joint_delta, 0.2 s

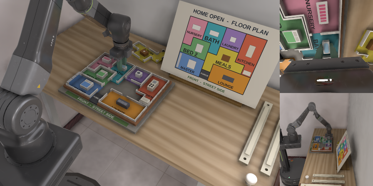R joints 2 53 83 0 44 -82, 587 -82 37, 0 0 -100, 98 -18 0, 21. Torso joints 454. Base. Camera -255 -518 842, 64 26 -72, 39 -92 2

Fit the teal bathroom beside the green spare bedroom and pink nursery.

R501501500501500499514 B500500500
